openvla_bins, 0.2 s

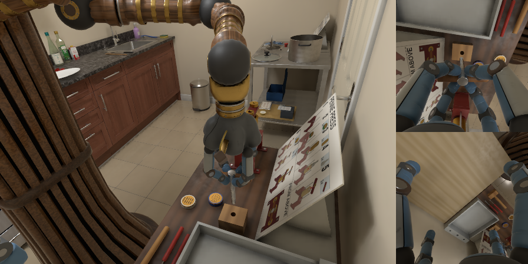R -246 189 164, 9 84 53, 43 -52 74, 195, tips 0 -110 179, 109 0 179, 0 109 179, -109 0 179. L 86 110 576, 10 84 53, -87 33 -36, 18, tips 0 20 176, 18 2 176, -2 -18 176, -19 -2 176. Camera 590, -10 -84 -53

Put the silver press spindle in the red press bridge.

128 128 128 128 128 128 255 128 128 128 128 128 128 128 128 128 128 128 128 128 94 119 127 121 124 4 128 128 128 128 127 128 128 128 128 128 128 128
